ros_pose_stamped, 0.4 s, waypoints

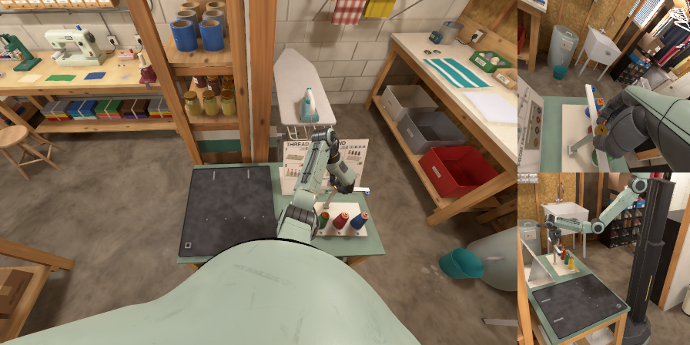R 634 -230 1046, 1 -1 -100, -48 -88 1, 19, tips 20 36 148, 31 75 150, 8 75 149, -13 52 68. Base. Head 12 54. Camera 102 14 1805, 57 12 -81, 20 -98 0
pose: {position: {x: 0.6338, y: -0.2302, z: 1.0455}, orientation: {x: 0.969, y: -0.245, z: 0.004, w: 0.004}}
gripper: {position: 0.0192}
thumb: {thumb_x: 0.0204, thumb_y: 0.0364, thumb_z: 0.1483}
index: {index_x: 0.0305, index_y: 0.0747, index_z: 0.1499}
middle: {middle_x: 0.0078, middle_y: 0.0746, middle_z: 0.1489}
ring: {ring_x: -0.0135, ring_y: 0.0520, ring_z: 0.0677}
base: {forward: 0.0000, left: 0.0000, turn_left: 0.000}
head: {pan: 0.201, tilt: 0.949}

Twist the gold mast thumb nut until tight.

pose: {position: {x: 0.6338, y: -0.2302, z: 1.0475}, orientation: {x: 0.999, y: -0.045, z: 0.002, w: 0.001}}
gripper: {position: 0.0216}
thumb: {thumb_x: 0.0204, thumb_y: 0.0353, thumb_z: 0.1483}
index: {index_x: 0.0306, index_y: 0.0759, index_z: 0.1499}
middle: {middle_x: 0.0078, middle_y: 0.0757, middle_z: 0.1490}
ring: {ring_x: -0.0135, ring_y: 0.0521, ring_z: 0.0677}
base: {forward: 0.0001, left: 0.0000, turn_left: -0.001}
